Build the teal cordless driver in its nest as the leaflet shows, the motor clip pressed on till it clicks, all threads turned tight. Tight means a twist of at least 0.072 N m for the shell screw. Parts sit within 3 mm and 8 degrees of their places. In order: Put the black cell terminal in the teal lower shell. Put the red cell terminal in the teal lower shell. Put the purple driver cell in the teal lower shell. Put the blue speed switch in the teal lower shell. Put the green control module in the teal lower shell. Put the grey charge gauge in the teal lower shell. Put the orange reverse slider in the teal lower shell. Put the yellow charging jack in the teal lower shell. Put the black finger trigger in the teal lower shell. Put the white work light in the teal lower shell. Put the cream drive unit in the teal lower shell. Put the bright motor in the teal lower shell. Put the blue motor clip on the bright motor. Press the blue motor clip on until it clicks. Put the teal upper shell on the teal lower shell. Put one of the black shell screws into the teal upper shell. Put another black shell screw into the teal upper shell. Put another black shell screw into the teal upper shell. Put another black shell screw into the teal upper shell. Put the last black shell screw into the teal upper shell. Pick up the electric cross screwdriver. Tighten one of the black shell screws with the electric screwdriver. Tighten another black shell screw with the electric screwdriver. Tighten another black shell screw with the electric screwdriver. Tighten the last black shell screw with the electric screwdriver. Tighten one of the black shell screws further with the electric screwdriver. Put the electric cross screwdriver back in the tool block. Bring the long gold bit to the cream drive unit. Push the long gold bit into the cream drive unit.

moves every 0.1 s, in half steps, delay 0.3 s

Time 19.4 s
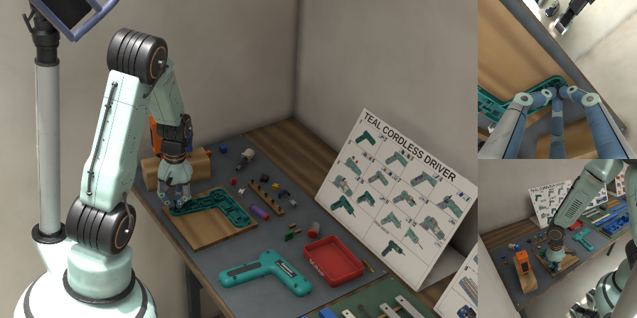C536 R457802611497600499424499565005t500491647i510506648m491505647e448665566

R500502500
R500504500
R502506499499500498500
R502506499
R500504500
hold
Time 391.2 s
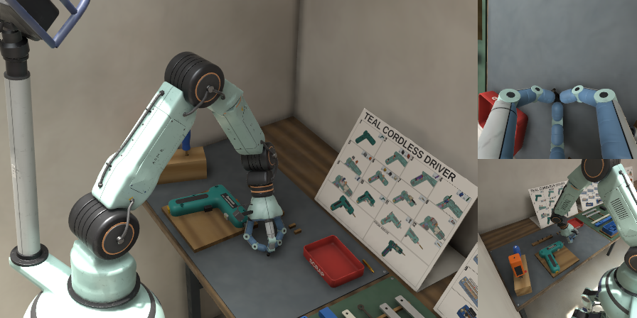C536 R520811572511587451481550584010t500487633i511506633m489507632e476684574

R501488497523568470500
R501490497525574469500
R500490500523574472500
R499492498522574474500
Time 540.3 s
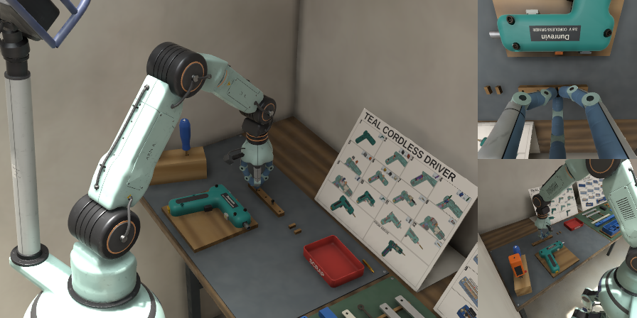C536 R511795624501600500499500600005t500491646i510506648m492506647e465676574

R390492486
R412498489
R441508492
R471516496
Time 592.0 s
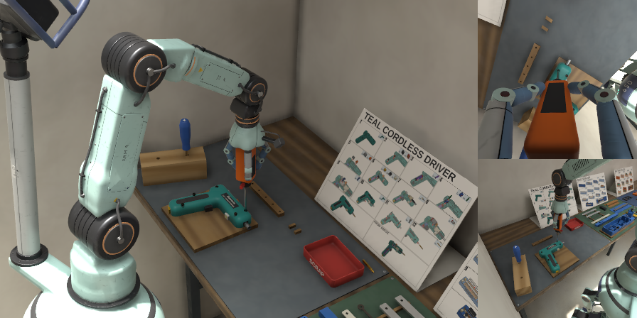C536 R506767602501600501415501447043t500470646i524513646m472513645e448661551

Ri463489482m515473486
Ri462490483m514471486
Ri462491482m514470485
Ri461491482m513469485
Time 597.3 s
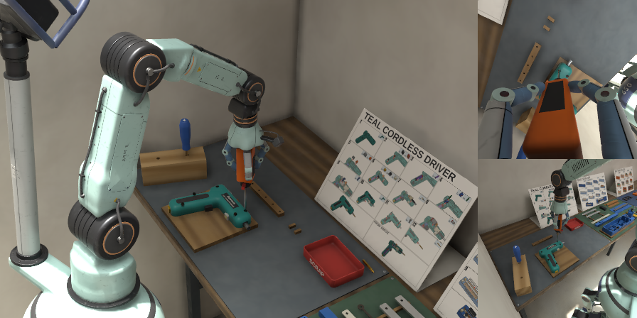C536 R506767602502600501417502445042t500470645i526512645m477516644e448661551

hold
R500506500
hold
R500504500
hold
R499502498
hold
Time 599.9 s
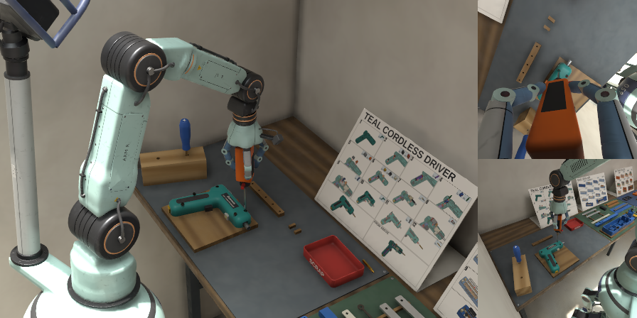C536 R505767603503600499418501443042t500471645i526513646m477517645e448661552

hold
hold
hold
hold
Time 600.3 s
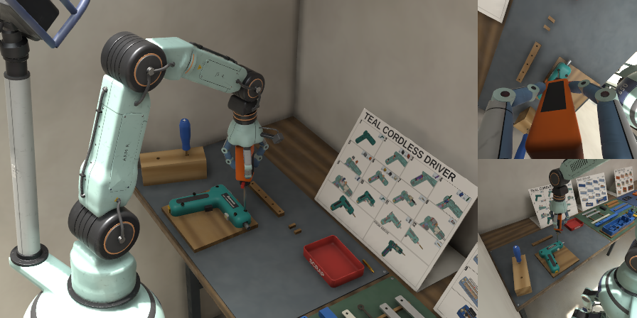C536 R506766603502600498418501443042t500471645i526513646m477517645e448661552

R500494500
hold
R500494500
hold
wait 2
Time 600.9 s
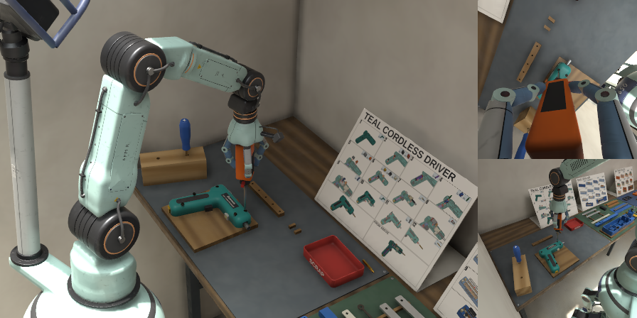C536 R506765603502600498418501443042t500471645i526513646m477517645e448661552

R497490497500508500500
R494484496500518500500
R488486492502532499500
R485488489503550501500
R482490486503562501500
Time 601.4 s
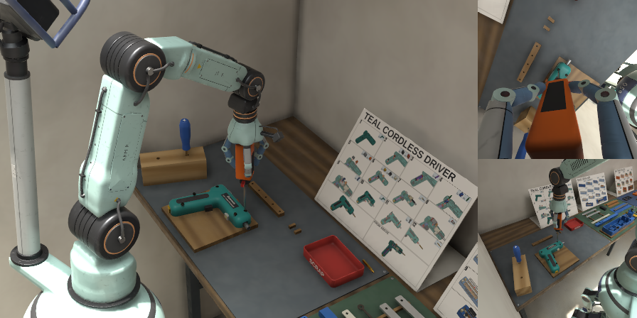C536 R505765603502600498417501445042t500471645i526513646m477517645e447660551

R481494484503568501500i466481477m531480480
R482498487503560501500
R485500489503548501500
R491500493501534502500
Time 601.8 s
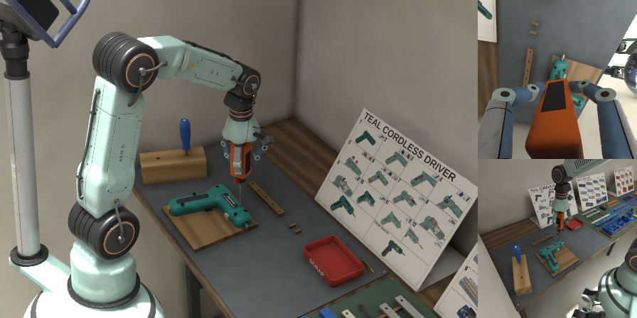C536 R502762600502600499403502476042t500471645i526513646m477517645e444659548

R496500495501520502500
hold
R500498500500502500500
hold
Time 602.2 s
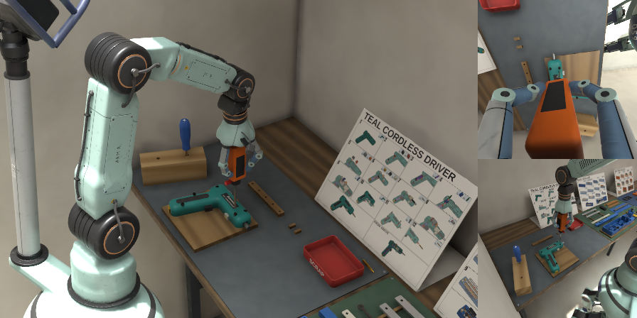C536 R499762598501600501401501514042t500471645i526513646m477517645e441658546

hold
R501502497
R502506495502500499500
R502510495
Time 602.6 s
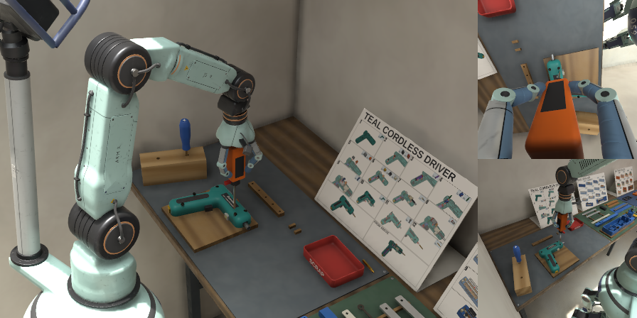C536 R499762598501600501402501518042t500471645i526513646m477517645e441658546

R501512497
R502508499499500498500
R500504500
hold
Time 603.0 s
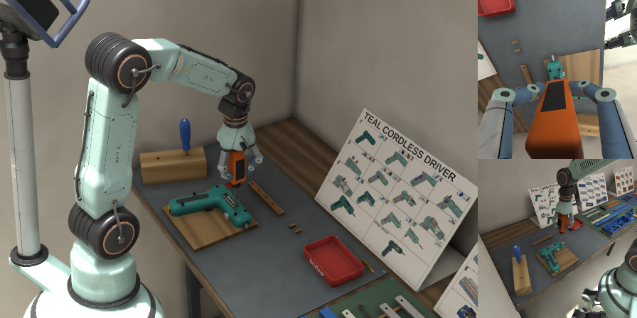C536 R499764597501600502402501518042t500471645i526513646m477517645e442658546

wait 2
R502500499
R502504499
R500506500
R500508500
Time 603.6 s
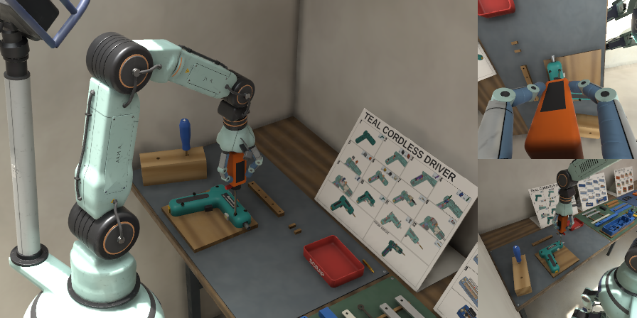C536 R500766597502600501402502518042t500470645i526513646m477517645e442658546

hold
hold
hold
hold
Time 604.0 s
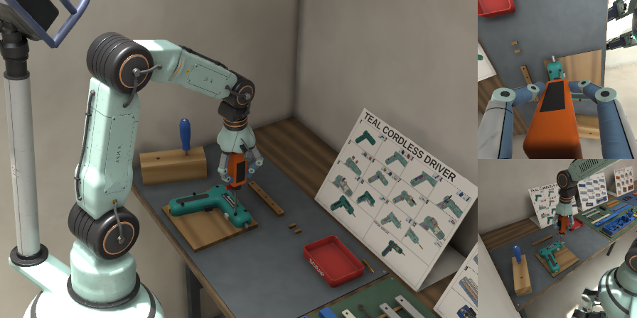C536 R500766597502600501402502518042t500470645i526512646m477517644e442658546

R498506501500502500500
hold
R500508500
hold
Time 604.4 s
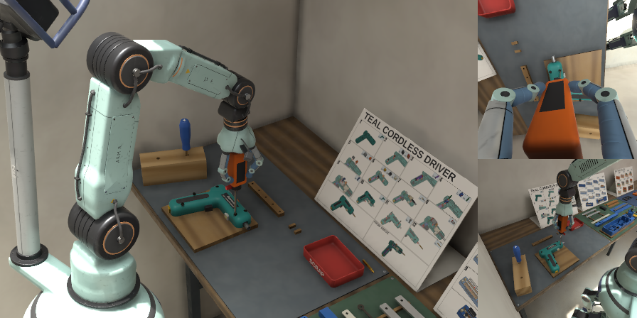C536 R500766597502600501402502518042t500470645i526512646m477517644e442658546

hold
hold
hold
hold
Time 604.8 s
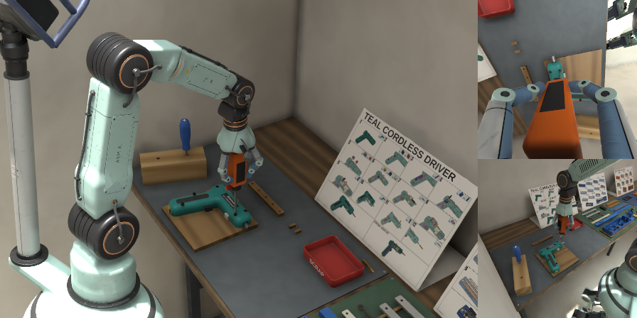C536 R500766597502600501402502518042t500470645i526512646m477517644e442658546

hold
R500506500500502500500
hold
hold
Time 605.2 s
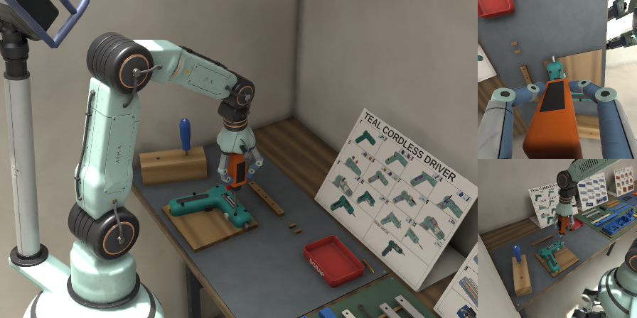C536 R500766597502600501402502518042t500470645i526512646m477517644e442658546

R500508500
hold
hold
hold
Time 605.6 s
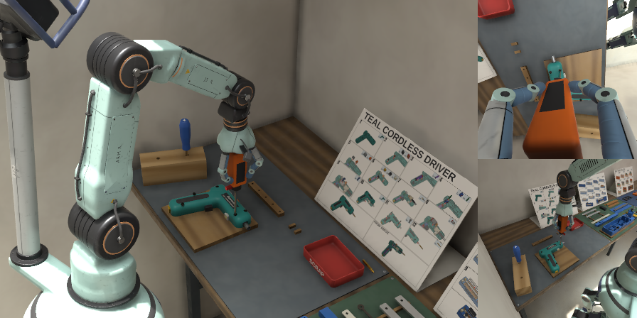C536 R500766597502600501402502519042t500470645i526512646m477517644e442658546

hold
hold
R498508501500502500500
hold
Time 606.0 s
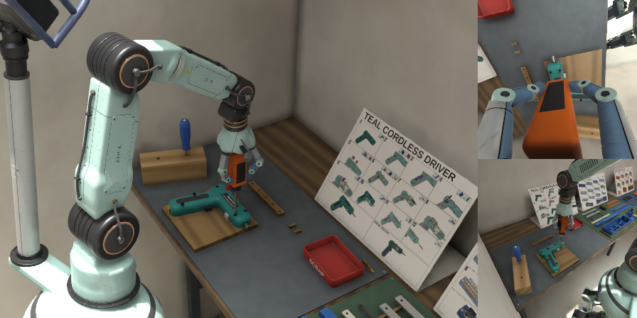C536 R500766597502600501402502519042t500470645i526512645m478517644e442658546

R500506500
hold
R500508500
hold
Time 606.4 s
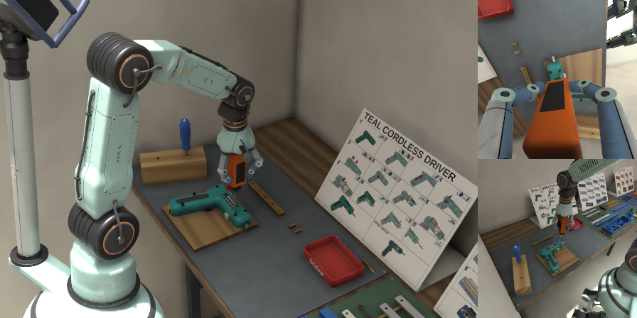C536 R500766597502600501402502520042t500470645i526512645m478517644e442658546

hold
hold
hold
R500508500500502500500
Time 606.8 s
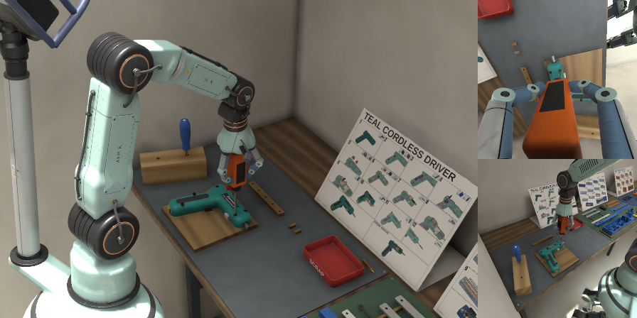C536 R500767597502600501402502520042t500470645i526512645m478517644e442658546

hold
Rt500527489i465482479
hold
hold
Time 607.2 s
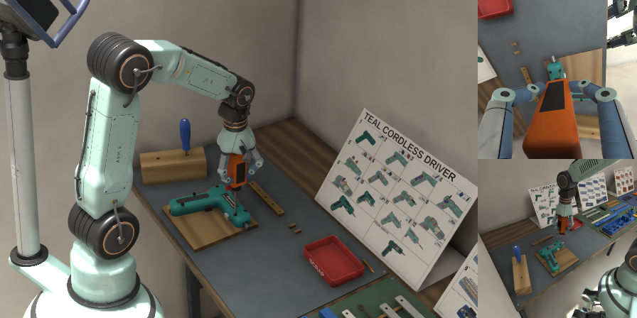C536 R500767597502600502402502521042t500470645i526512645m478517644e442658546

hold
hold
R498508501
hold
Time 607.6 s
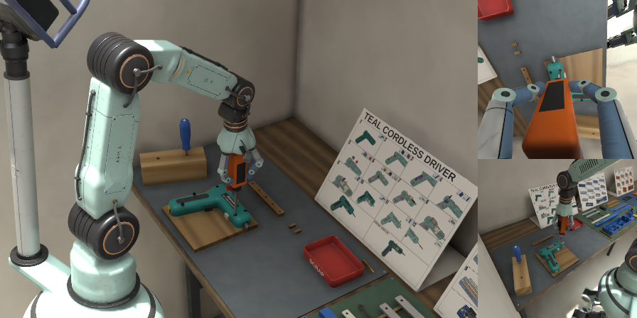C536 R500767597502600502402502521042t500470646i526512646m478517644e442658546

R498508501501502502500
hold
hold
hold
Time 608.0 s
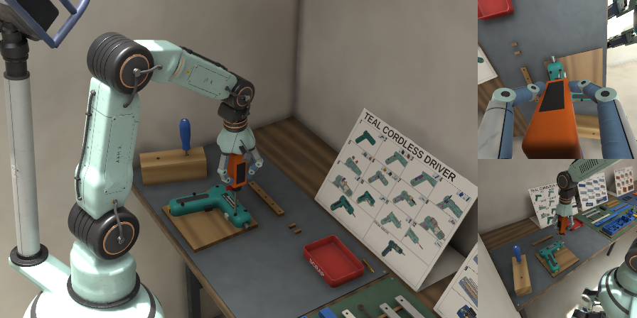C536 R500767597503600501402502521042t500470646i526512646m478517644e442658546

hold
hold
hold
hold
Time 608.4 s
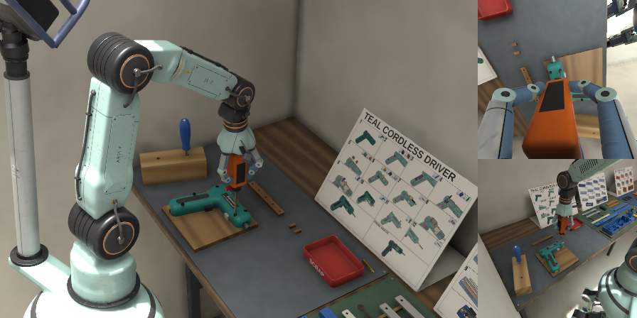C536 R500767597502600502402502522042t500470646i526512646m478517644e442658547

hold
hold
R500498500500500500500t500528488i463485479m527478482
hold
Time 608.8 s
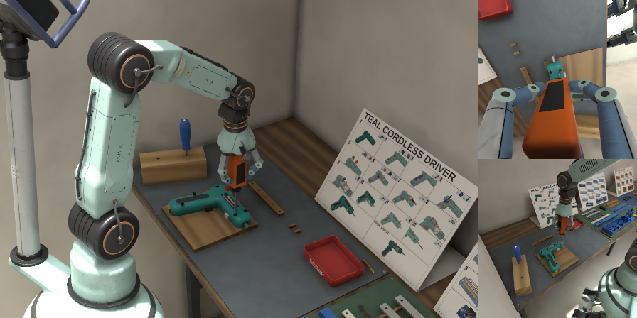C536 R500767597502600502402502522042t500470646i527511646m478517644e443658547

Rt500527488i459489478m522474483
Ri457490477m519472483
hold
R500500500500500500500i457491477m518470483
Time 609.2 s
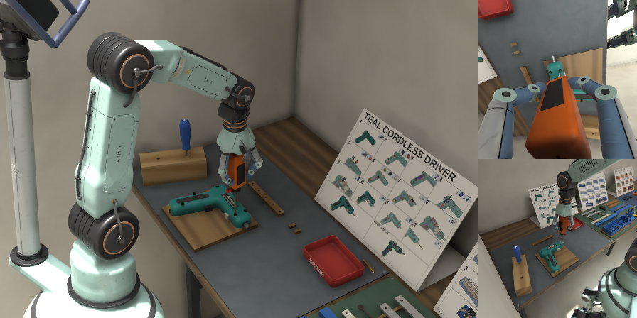C536 R500767597503600501402502520042t500471646i531508646m484521643e442658546

R501498502500486500500
R501498502501474502500i458488476
R501500502501472502500m525474481
R501500502500476500500i463485478m528475480
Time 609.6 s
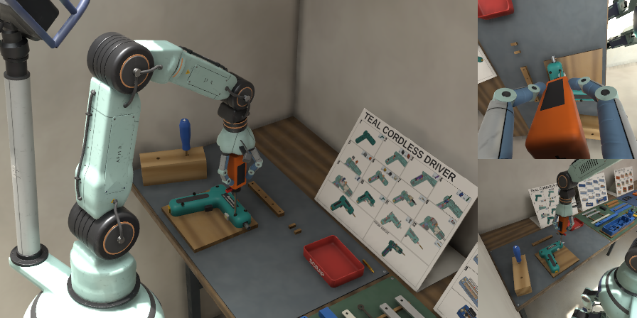C536 R500767597503600501402502519042t500471646i529510646m481519644e442658546

hold
R500500500500496500500i468482479m532478479
hold
Ri469481479m533480479
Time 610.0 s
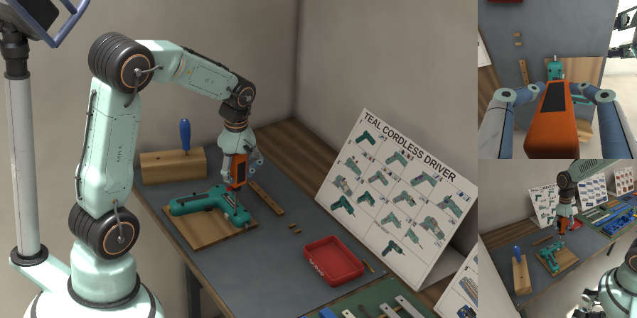C536 R500767597502600502400502499042t500471646i522515646m474515645e443659547

hold
Ri469480479m533480479
hold
Ri469480480m534480478
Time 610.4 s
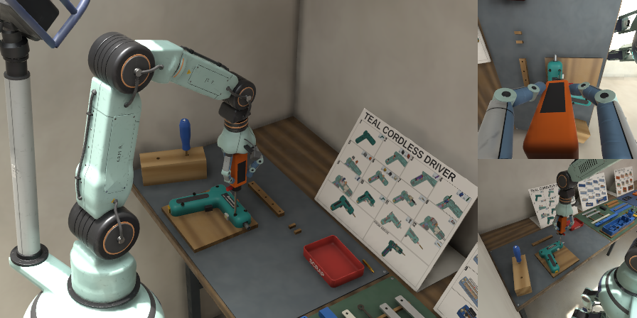C536 R500767597501600502400502497042t500471646i522515646m473515645e443659547

R500498500
R500496500502498499500
R500494500
R500492500500498500500i469480479m534481478
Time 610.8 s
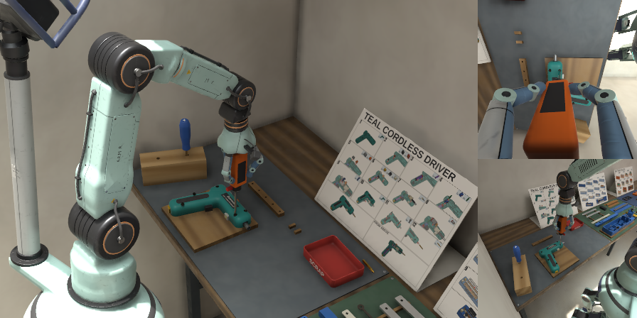C536 R500767597501600502400502498042t500471646i523515646m474515645e443659547

hold
R500496500
hold
hold
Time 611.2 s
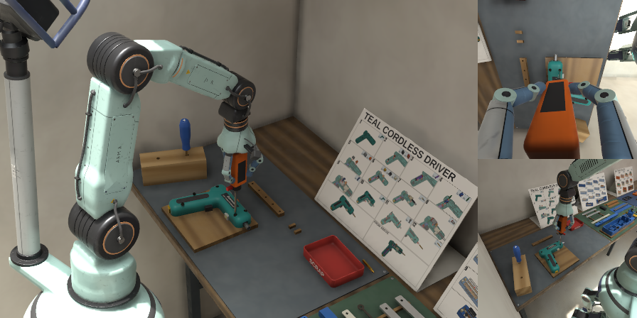C536 R500766597502600502400502496042t500471646i524514646m475516645e442658546

R493490503
R481484505500502500500
R459484511500508500500i468480478m532480479
R440488517500512500500
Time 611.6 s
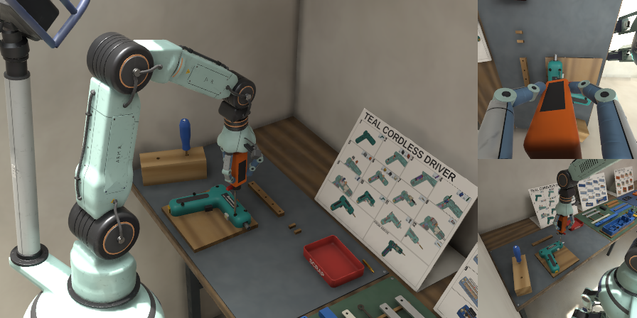C536 R500766597502600502400502496042t500471646i525513646m476517645e442658546

R422490521501514502500
R412492523499514503500
R410494523499516503500
R413496525501516502500
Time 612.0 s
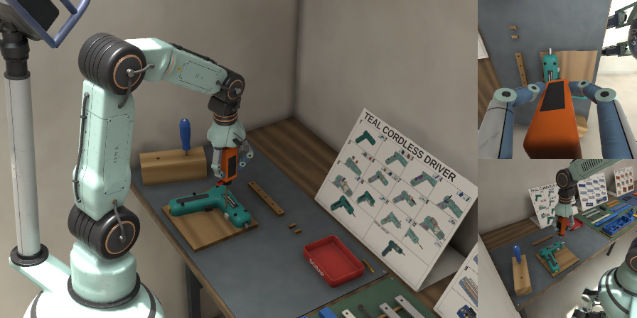C536 R492763600502600502400502501042t500471646i525513646m477517645e438657543

R427496522501512502500
R440496517501510502500
R459500511501508502500
R477502507
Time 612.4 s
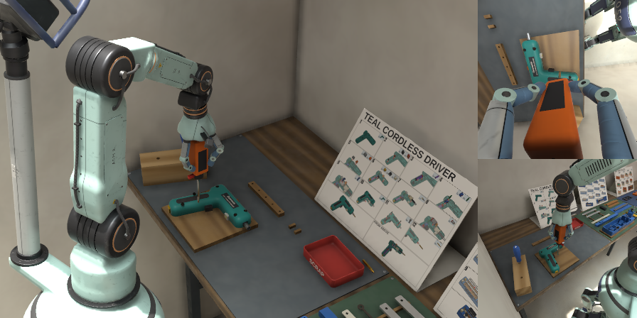C536 R473762605502600501401502513042t500471646i526512646m478517644e434656538

R491500504499502503500
hold
R500498500501500502500
hold
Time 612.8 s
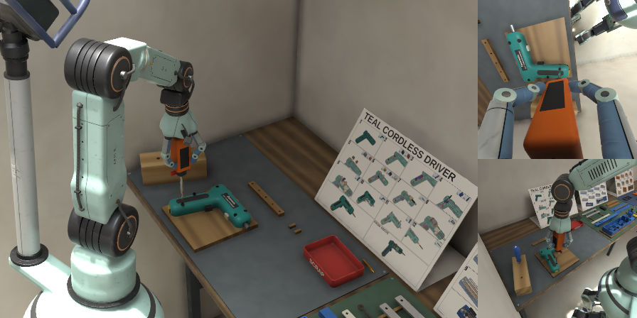C536 R463762608502600502402502518042t500471646i526512646m478517644e434656536

hold
R502502499499498498500
R504506499
R502510499501498497500
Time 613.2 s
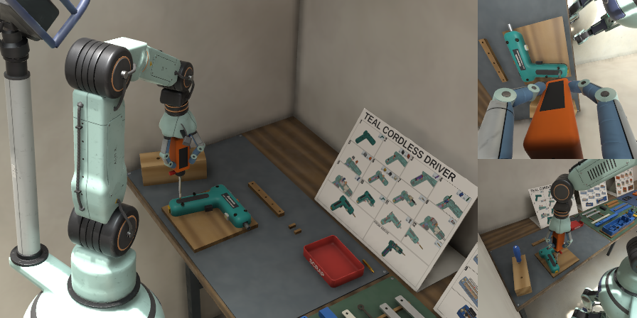C536 R463762608501600501402501519042t500471646i526512646m478517644e434656537

R502512499
R502508499499500498500
R500504500
hold
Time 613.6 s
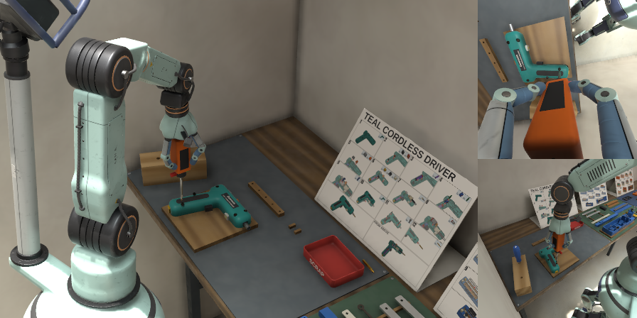C536 R463764608502600501402502518042t500471646i526512646m478517644e434656537

Rt500527487i466481478m530479480
hold
hold
R502500499
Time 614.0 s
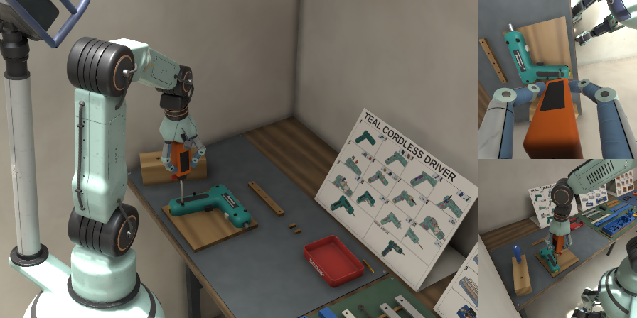C536 R463765608503600501402503518042t500471646i526512646m478517644e434656538

R502504499
R500506500
R500508500
hold
hold
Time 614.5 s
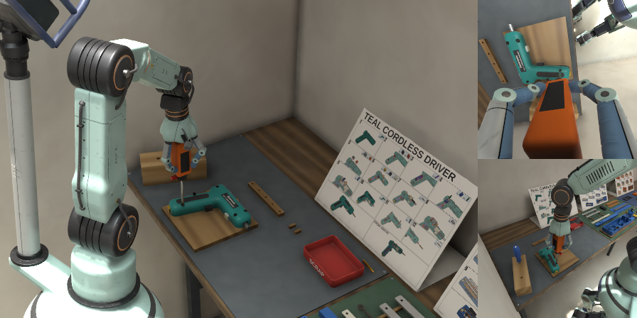C536 R464766608503600501402503518042t500471646i526512646m477517644e435656538

hold
hold
R498506501500502500500
Rt500528487i466482479m529479481
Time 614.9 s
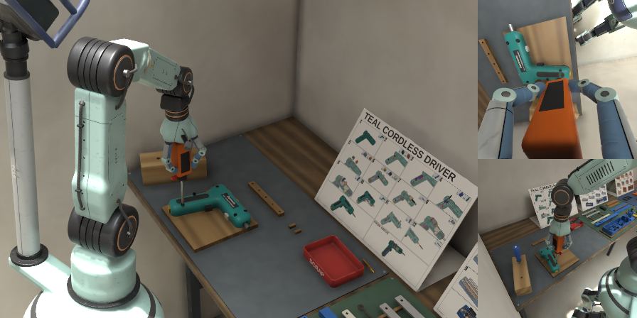C536 R464766608503600501402503518042t500470646i526512646m478517644e435656538

R500508500
hold
R500506500
hold
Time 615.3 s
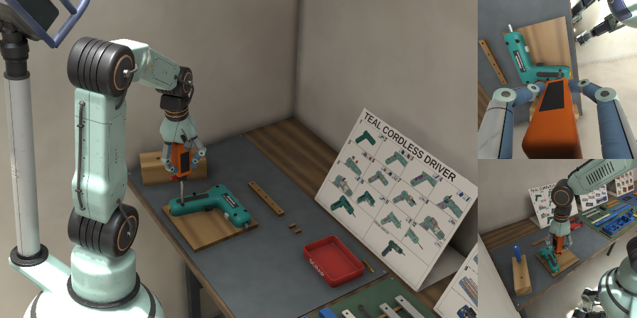C536 R464766608503600501402503518042t500470646i526512646m478517644e435656538

hold
hold
R498508501
R498508501500502500500
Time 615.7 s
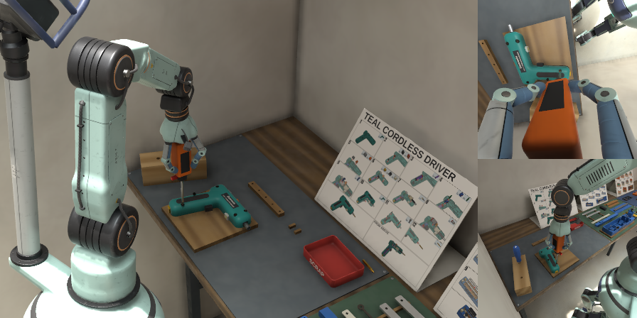C536 R464766608503600501402503518042t500470646i526512646m478517644e435656538

R500506500
hold
hold
R500508500
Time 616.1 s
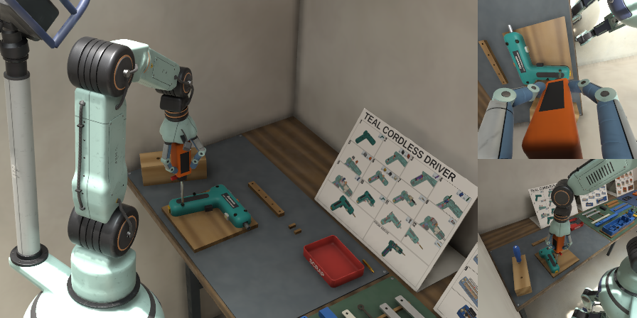C536 R463766608503600501402503519042t500470646i526512646m478517644e435656538

hold
hold
hold
hold
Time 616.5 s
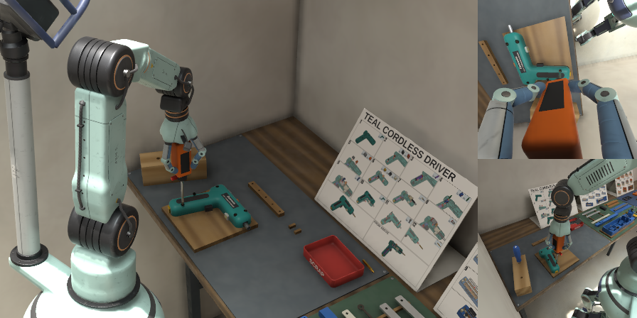C536 R464766608503600501402503519042t500470646i526512646m478517644e435656539

R498506501500502500500
hold
Ri465483479m528478481
R501508502
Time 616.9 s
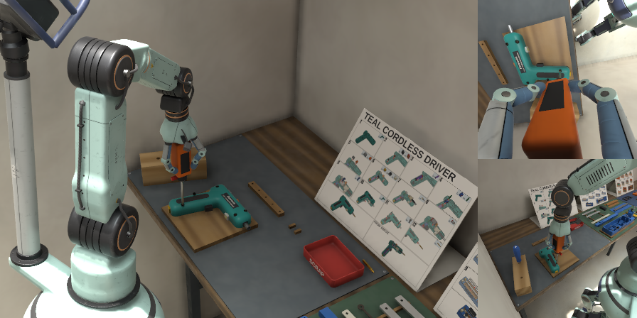C536 R464766608503600501402503519042t500470646i526512646m478517644e435656539

hold
R500506500
hold
hold
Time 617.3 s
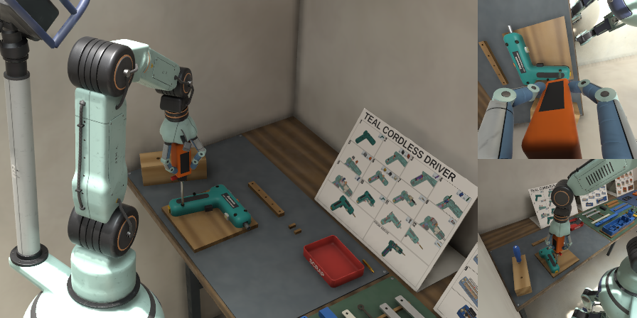C536 R464766608503600501402503520042t500470646i526512646m477517644e435656539

R500508500
hold
R500506500500502500500
hold
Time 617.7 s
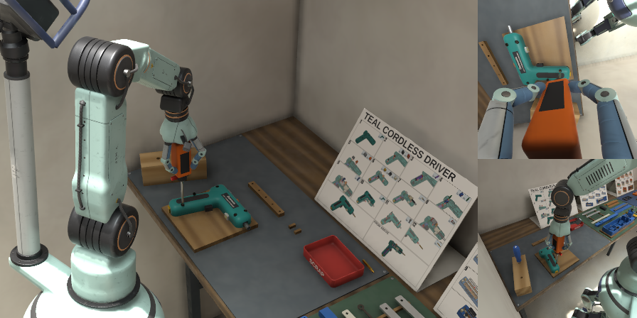C536 R464766608503600501402503520042t500470646i526512646m477517644e435656539

hold
R498508501
hold
hold
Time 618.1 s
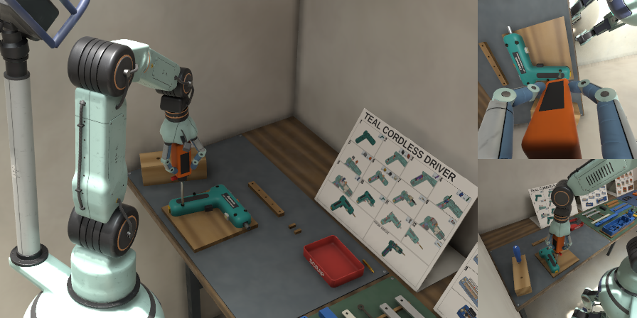C536 R464767608503600501402503521042t500470646i526512646m477517644e435656539

hold
hold
R501506502501502502500
hold
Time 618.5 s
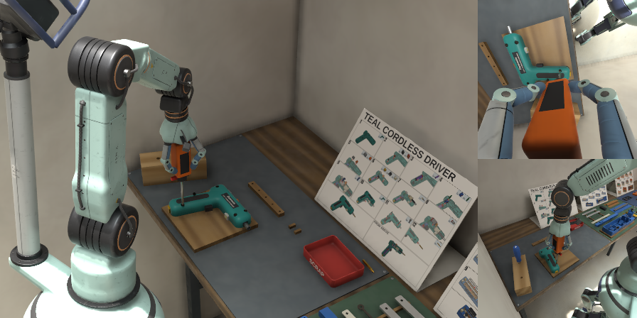C536 R463767608503600501402503521042t500470646i526512646m477517644e435656539

R500508500
hold
hold
Rt500528486i466482479m529479481
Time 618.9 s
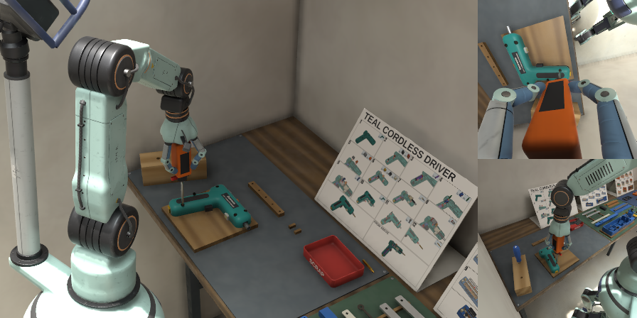C536 R464767608503600501402503522042t500470646i526512646m477517644e435656539

hold
hold
hold
hold
